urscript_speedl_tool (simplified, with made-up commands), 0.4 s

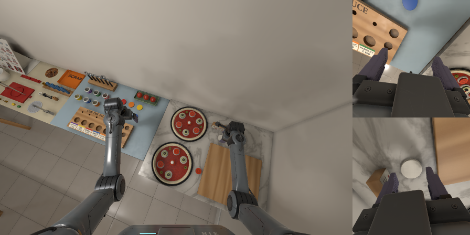R 329 898 215, 0 100 0, -41 0 -91, 59. L -303 775 293, 0 100 0, 100 0 0, 94. Base. Head 0 68. Camera 1782, 0 93 37, 100 0 0

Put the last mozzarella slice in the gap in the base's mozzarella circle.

right: speedl(in_tool([-0.003, 0.002, 0.050, 0.00, 0.00, 0.02]), a=5)
right: rq_move(94)
left: speedl(in_tool([0.000, 0.000, 0.000, 0.00, 0.00, 0.00]), a=5)
left: rq_move(0)
set_base([0.000, 0.000, 0.000])
set_head([0.00, 0.00])
